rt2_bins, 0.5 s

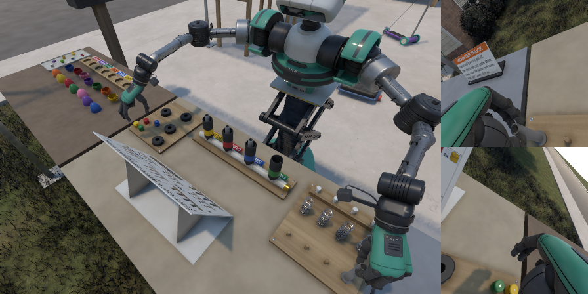R 690 -412 106, 0 -2 -100, 97 -22 0, 68, tips 15 6 124, 24 88 126, 6 89 125, -10 40 66, -21 39 60. L 669 513 104, 0 0 -100, -85 -52 0, 12, tips 15 -30 125, 24 -56 126, 6 -59 126, -10 -40 66, -21 -39 60. Base. Camera 991 375 699, -48 -48 -73, -67 74 -3

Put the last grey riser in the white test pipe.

0 128 128 128 128 128 128 74 128 128 128 128 128 128 128 128 128 128 128 128 128 128 128 127 127 162 128 129 127 255 128 126 128 127 129 127 128 129 128 128 128 125 129 128 125 128 128 128
